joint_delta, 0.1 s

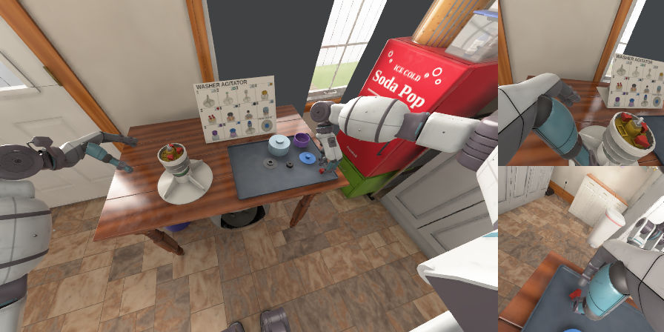R joints 89 65 -82 89 97 -106 -151, 558 -500 796, -1 0 -100, -100 8 1, 12, tips 21 35 153, 23 81 155, 8 55 93. L joints 43 37 0 108 68 -71 32, 722 267 959, 0 -70 -71, -100 -1 0, 119, tips 21 14 152, 30 -130 154, 6 -130 154. Torso joints 452. Base. Head -17 51. Camera 203 -23 1402, 60 -19 -78, -30 -95 0

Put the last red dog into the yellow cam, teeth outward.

R491495499493493510496501t500500500i500500500m500500500 Lt500500500i500500500m500500500
